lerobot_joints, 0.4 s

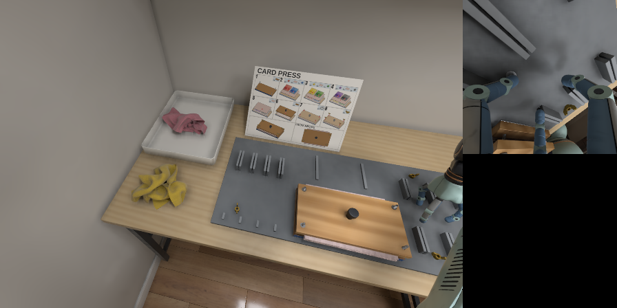R joints 31 64 54 -10 70 139, 483 -364 40, -30 -8 -95, -92 -24 31, 79, tips 0 -47 146, 41 24 147, -41 24 147. Torso joints 293. Base. Camera 44 227 738, 60 14 -79, 23 -97 0
{"j1.pos": 30.6, "j2.pos": 63.5, "j3.pos": 54.2, "j4.pos": -10.1, "j5.pos": 69.6, "j6.pos": 138.9, "grip.pos": 56, "thumb_x.pos": 0.0, "thumb_y.pos": -47.3, "thumb_z.pos": 146.4, "index_x.pos": 41.4, "index_y.pos": 24.3, "index_z.pos": 146.8, "middle_x.pos": -41.4, "middle_y.pos": 24.1, "middle_z.pos": 146.9, "t1.pos": 293.3, "forward.pos": 0.0, "left.pos": 0.0, "turn_left.pos": 0.0}

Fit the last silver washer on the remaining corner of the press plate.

{"j1.pos": 31.3, "j2.pos": 60.4, "j3.pos": 57.2, "j4.pos": -6.6, "j5.pos": 66.2, "j6.pos": 139.5, "grip.pos": 31, "thumb_x.pos": 0.0, "thumb_y.pos": -27.5, "thumb_z.pos": 132.5, "index_x.pos": 24.9, "index_y.pos": 14.5, "index_z.pos": 132.3, "middle_x.pos": -23.8, "middle_y.pos": 14.2, "middle_z.pos": 132.9, "t1.pos": 293.4, "forward.pos": 0.0, "left.pos": -0.1, "turn_left.pos": 0.0}
